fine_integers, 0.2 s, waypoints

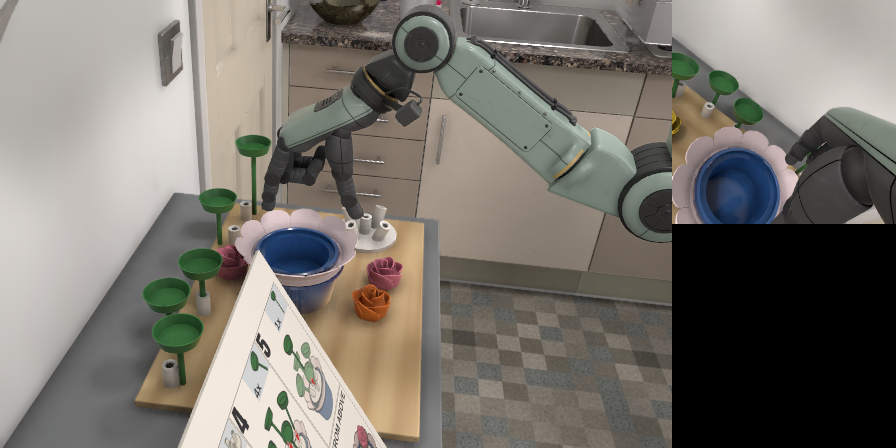R 643 91 142, 2 1 -100, 97 25 2, 69, tips 19 -5 149, 20 114 151, 8 52 90, -13 48 80. Camera 359 838 603, 27 -81 -52, -94 -34 5
64297,9071,14186,19117,24813,228,6871,1943,-478,14880,1983,11361,15122,789,5245,9009,-1349,4837,7973

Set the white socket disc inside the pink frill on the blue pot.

63171,4192,13792,18599,25247,173,5999,1941,119,14863,1970,10770,14991,792,5243,8996,-1307,4797,8021
